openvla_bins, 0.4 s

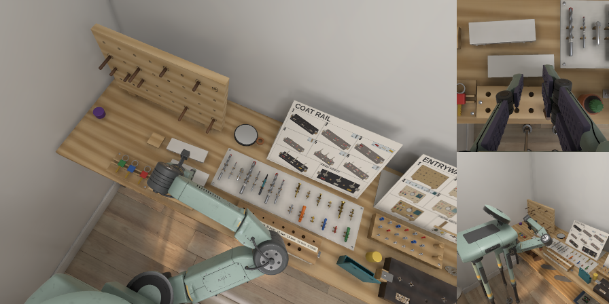R -151 76 982, 11 2 99, 91 40 -11, 26. Base. Camera 1100, 7 -40 -92

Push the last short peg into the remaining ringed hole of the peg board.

126 175 137 80 106 134 55 128 128 128
